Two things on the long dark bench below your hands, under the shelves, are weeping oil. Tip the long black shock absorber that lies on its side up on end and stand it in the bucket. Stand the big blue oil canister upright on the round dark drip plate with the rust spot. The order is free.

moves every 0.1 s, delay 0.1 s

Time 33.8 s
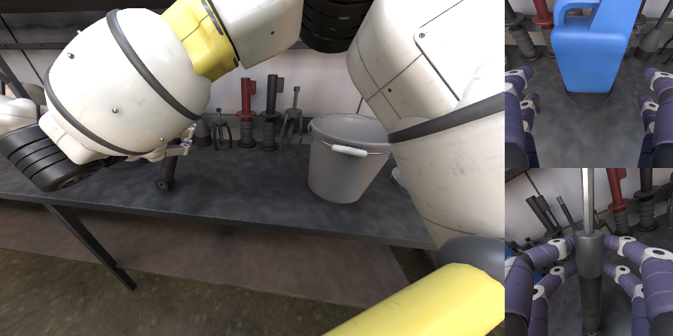C534 R434546391511517598593532484043t529467734i529536734m471537734r471467733e527474320 L335553407512550586599500486202t529616735i529383735m471383735r471617735e303519219

R507477485509493493500
R507478488508495495500
R506481490506496496500
R503487494
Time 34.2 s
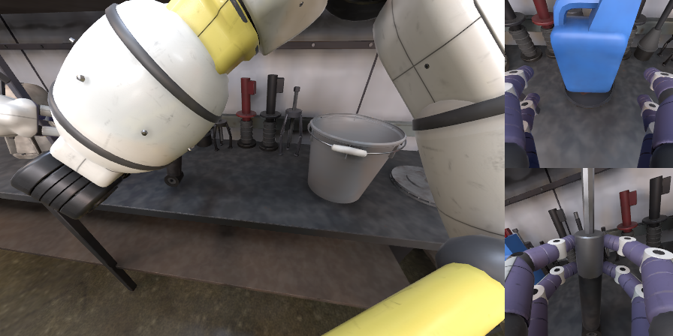C534 R436538385502503600597523498043t529467734i529536734m471536734r471467733e531467314 L334553407512550586599500487202t529616735i529383735m471383735r471617735e303519219

hold
hold
hold
hold
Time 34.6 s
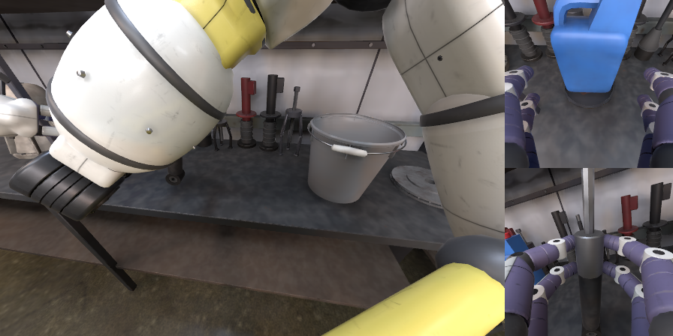C534 R437537385502503600597522497043t529467734i529536734m471536734r471467733e531467314 L335553407512550586599500487202t529616735i529383735m471383735r471617735e303519219

R501496499501500501500
R501490498501502500500
R502477496501504499500e498493488
R505463492500507498500e500488482
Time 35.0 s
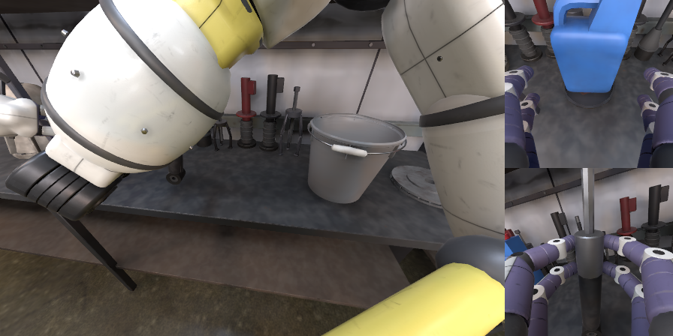C535 R437534384505502600598521494043t529467734i529536734m471536734r471467733e530466311 L335553407512550586599500487202t529616735i529383735m471383735r471617735e303519219

R509452488500509496500
R513446487500509494500
R517445487501508494500
R522449487501506494500
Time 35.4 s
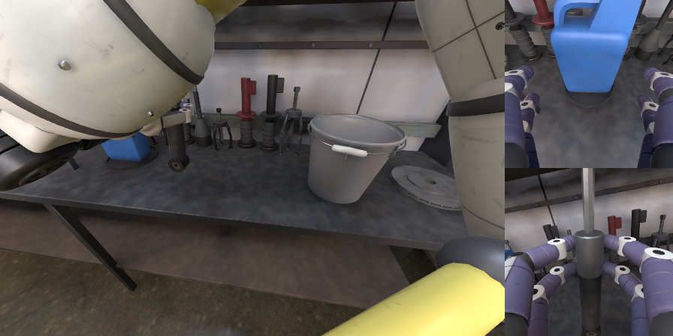C534 R443514380518502598598513482043t529467734i529536734m471536734r471467733e533459303 L335553407512550586599500487202t529616735i529383735m471383735r471617735e303519219

R528450486501504494500
R534454486501501494500
R539457487501498494500e548475483
R541461488500496493500e556476485
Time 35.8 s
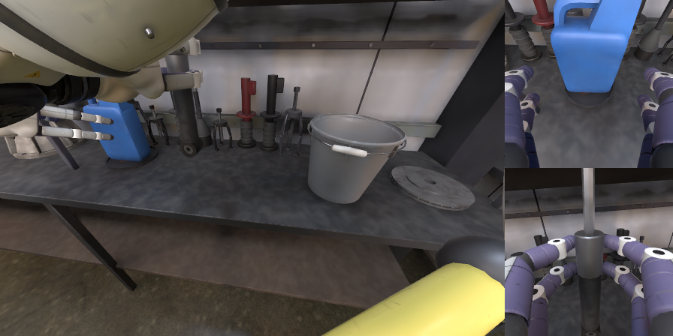C534 R456495374519500598598503481043t529467734i529536734m471536734r471467733e550449296 L334553407512550586599500487202t529616735i529383735m471383735r471617735e303519219

R542466488499495493500e561484498
R542469489499494494500e566495520
R542473491499494494500e566503527
R542475494499494494500e565505520
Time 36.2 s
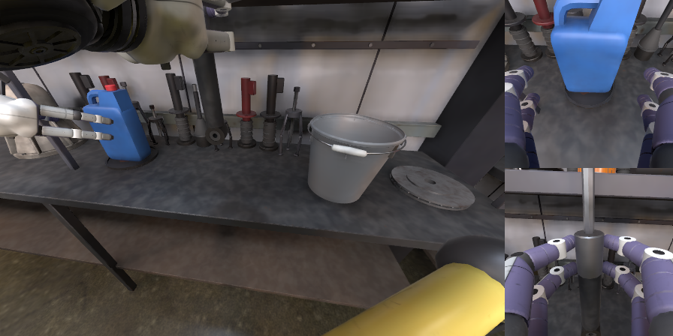C534 R473483369508501600599492493043t529467734i529536734m471536734r471467733e578445301 L334553407512550586599500487202t529616735i529383735m471383735r471617735e303519218

R544476493499493494500e571504509
R545477493499491494500e575505501
R546479493499491494500e578510498
R544483494499491494500e577517499
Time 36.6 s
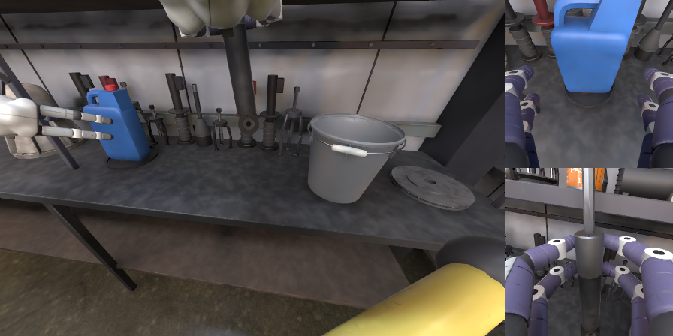C534 R492474366493502600598483507043t529467734i529536734m471536734r471467733e612449304 L334553407512550586599500487202t529616735i529383735m471383735r471617735e303519219

R541485495499490494500e575524500
R541487496500490494500e575529500
R540490496500490494500e571534500
R539492496499490494500e570540501
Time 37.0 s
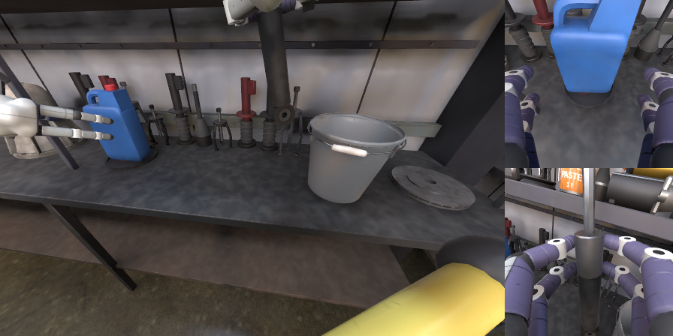C534 R511470364475504597593474525043t529467734i529536734m471536734r471466733e644462304 L334553407512550586599500487202t529616735i529383735m471383735r471617735e303519219

R538494498499490494500e566545501
R538496499500490494500e564550500
R538498499500490494500e560555500
R536501499499489495500
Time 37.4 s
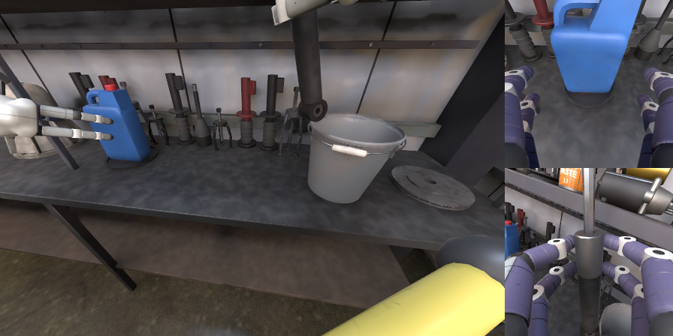C534 R525470363462507592587468538043t529467734i529536734m471535734r471466733e671484304 L334553407512550586599500487202t529616735i529383735m471383735r471617735e303519219

R534503500499489495500e547564507
R534505501500489495500e540569511
R535511502499490495500e537572508
R534516503499489495500e533574502 Le500496500
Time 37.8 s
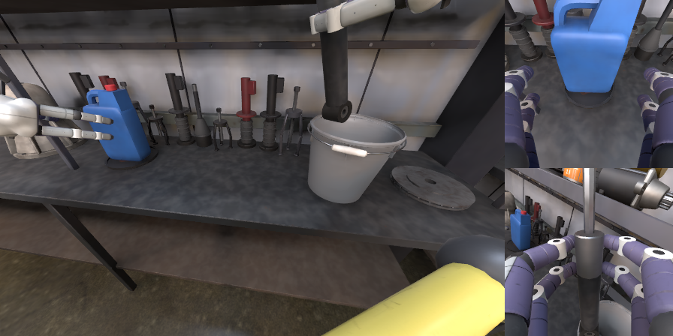C534 R540474363448511585577464552043t529467734i529536734m471535734r471466734e689513307 L335552407512550586599500487202t529616735i529383735m471383735r471617735e303519219

R534520504499489495500e531573495
R532524505498490496500e528565487
R529530504497490496500
R525534505497491497500
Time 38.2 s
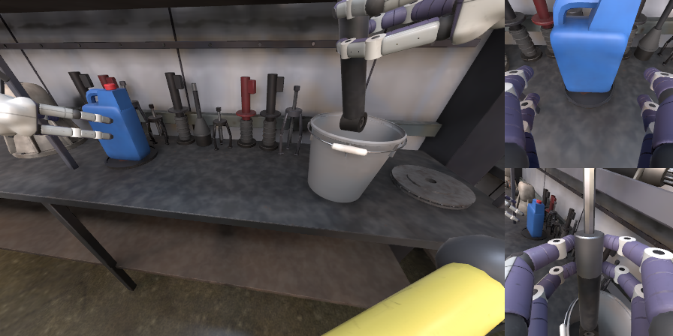C535 R553486364436516575566462565043t529467734i529536734m471535734r471465734e702543301 L335552407512549586599500487202t529616735i529383735m471383735r471617735e303518219

R523541507496492497500
R522547511495492498500
R520547515494493498500
R517546520493496499500
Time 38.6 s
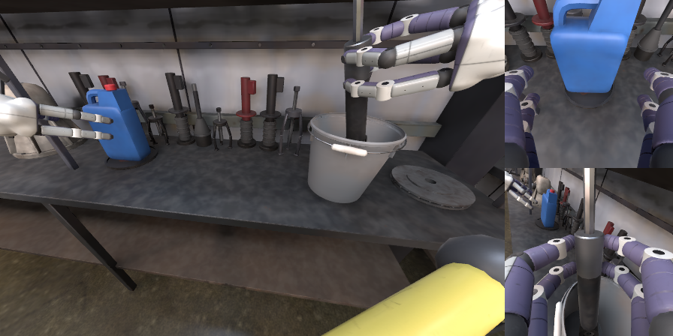C534 R562506369427521565557466575043t529467734i529536734m471535734r471465734e708566288 L334552407512550586599500487202t529616735i529383735m471383735r471617735e303518219

R514543526492498500500
R511538532490500502500e502514490
R510534538489502503500e501507497
R507530541489505505500e500501499 Le501499500
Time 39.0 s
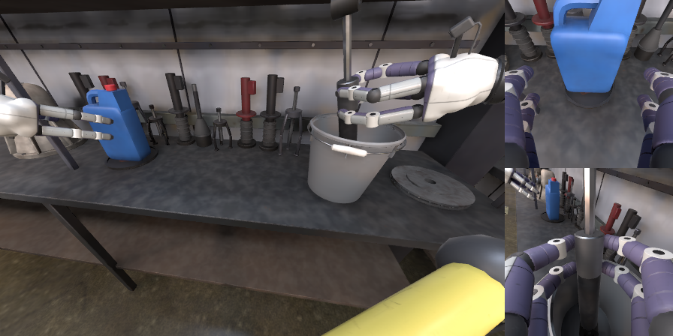C534 R567525382424525560557480580043t529467734i529536734m471535734r471465734e710575280 L334553407512550586599500487202t529616735i529383735m471383735r471617735e303518219

R504528542490506506500e501497502
R500524538491506506500
R498519530493505504500
R496516521495504503500
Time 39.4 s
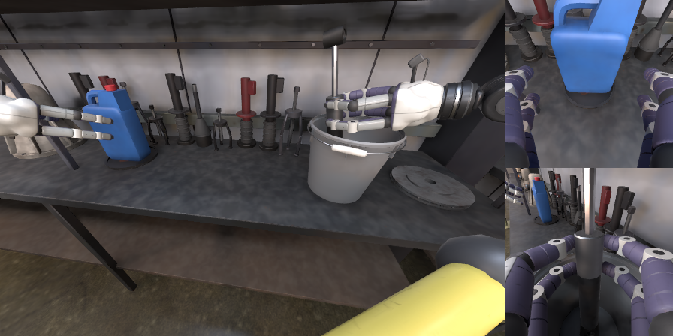C535 R569538399425525561563497578043t529467734i529536734m471535734r471466734e710574281 L334553407512550586599500487202t529616735i529383735m471383735r471617735e303518218

R495513514497504502500
R494511509
R493508506
R494505503499501499500
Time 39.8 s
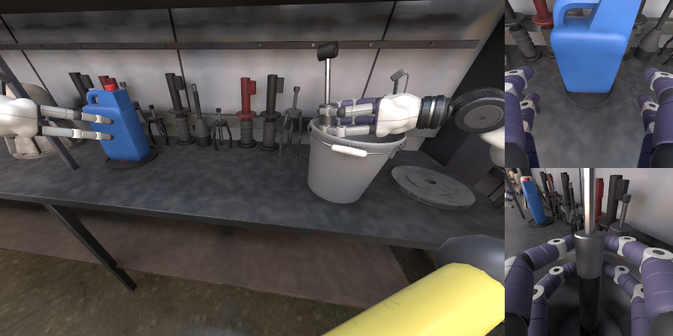C534 R567544405427524563565500576043t529467734i529536734m471535734r471466734e710573281 L334553407512550586599500487202t529616735i529383735m471383735r471617735e303518219

R495504501
R496505501
hold
hold
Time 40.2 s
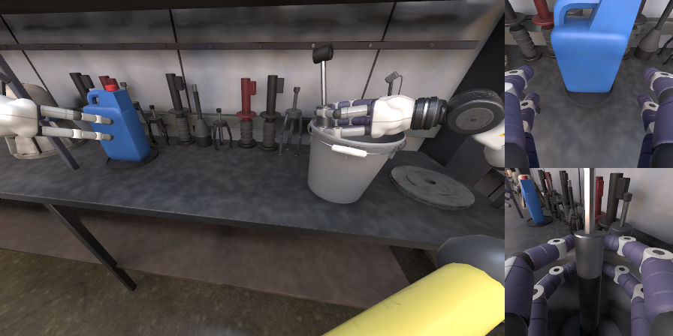C534 R566545406427526564566500575043t530467734i529536734m471535734r471466733e710571283 L334553407512550586599500487202t529616735i529383735m471383735r471617735e303518219

hold
Rt500523491i500466487m500467487r500532488
R499507499500499500500t500511496i500483495m500484495r500516495
Rt500499500i500500501m500500501r500500501
Rt500498500i500502500m500502500r500498500
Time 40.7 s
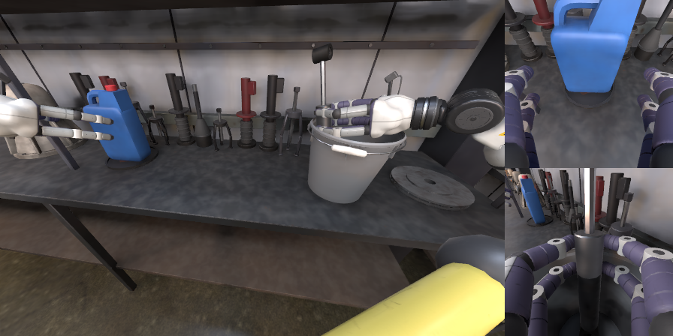C534 R565545406427525563565500576045t530465734i529536734m471536734r471465734e710571283 L335553407512550586599500487202t529616735i529383735m471383735r471617735e303518219

R500507500t500496500i500504500m500504500r500496500
Rt500490500i500510500m500510500r500490500
Rt500490500i500510500m500510500r500490500
Rt500494500i500505500m500506500r500494500
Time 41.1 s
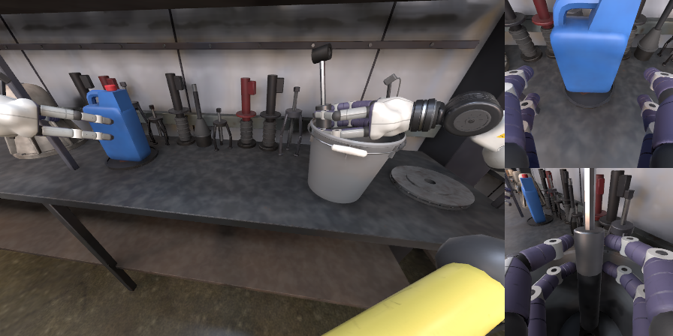C534 R565546406427525563565500576064t530456734i529545735m471544734r471456734e710572283 L335553407512550586599500487202t529616735i529383735m471383735r471617735e303518219

Rm500501500
R504497497
R510493491
R518486484e503516486
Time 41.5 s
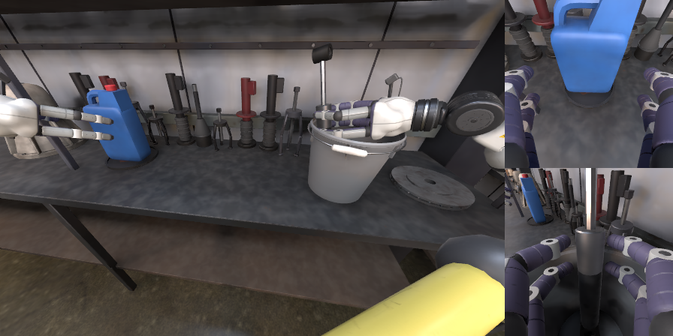C534 R568544403427526563565500576067t530454734i529546735m471546734r471454734e710573281 L335553407512550586599500487202t529616735i529383735m471383735r471617735e303518219

R526480478e503522482
R532476474
R535474470
R534474470
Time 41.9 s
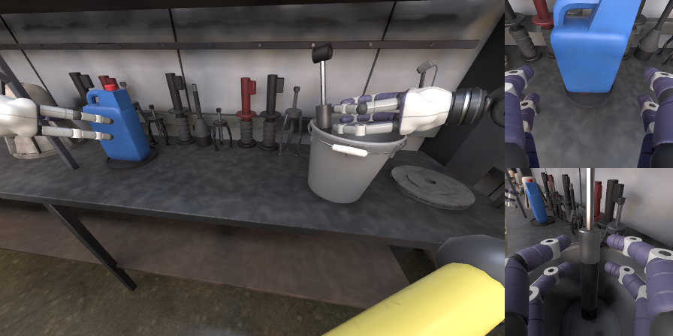C534 R580535393427525564566500575066t530454734i529546735m471546734r471454734e711582272 L334553407512550586599500487202t529616735i529383735m471383735r471617735e303518219

R532476473e499517488
R528479477e499516492
R522483482
R514489488
